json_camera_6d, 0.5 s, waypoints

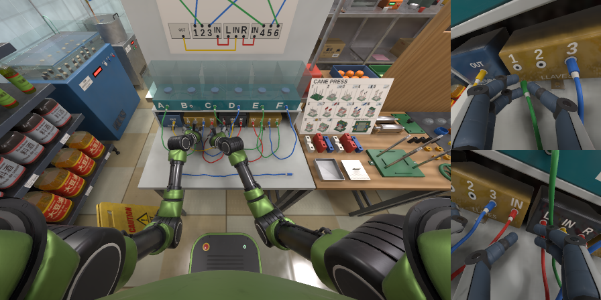R -42 -115 843, -4 -56 83, 90 -38 -21, 26, tips 0 -22 145, 12 21 146, -12 21 146. L -197 -127 871, -27 -49 83, 92 12 37, 8, tips 0 10 145, 12 -19 146, -12 -10 144. Base. Head 0 55. Camera 1503, 0 -57 -82
{"right": {"position": [-0.042, -0.115, 0.843], "rotation": [-0.434, -0.738, -0.517, 0.900, -0.381, -0.212], "gripper": 0.026, "thumb": [0.000, -0.022, 0.145], "index": [0.012, 0.021, 0.146], "middle": [-0.012, 0.021, 0.146]}, "left": {"position": [-0.197, -0.127, 0.871], "rotation": [0.283, -0.865, -0.414, 0.921, 0.125, 0.369], "gripper": 0.008, "thumb": [0.000, 0.010, 0.145], "index": [0.012, -0.019, 0.146], "middle": [-0.012, -0.010, 0.144]}, "base": [0.000, 0.000, 0.000], "head": [-0.002, 0.958]}

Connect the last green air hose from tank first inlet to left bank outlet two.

{"right": {"position": [-0.042, -0.115, 0.843], "rotation": [-0.434, -0.738, -0.516, 0.900, -0.382, -0.212], "gripper": 0.026, "thumb": [0.000, -0.023, 0.145], "index": [0.012, 0.021, 0.147], "middle": [-0.012, 0.022, 0.146]}, "left": {"position": [-0.195, -0.135, 0.816], "rotation": [0.319, -0.846, -0.427, 0.927, 0.184, 0.327], "gripper": 0.000, "thumb": [0.000, -0.001, 0.141], "index": [0.012, -0.019, 0.146], "middle": [-0.012, 0.010, 0.134]}, "base": [0.000, 0.000, 0.000], "head": [-0.002, 0.958]}
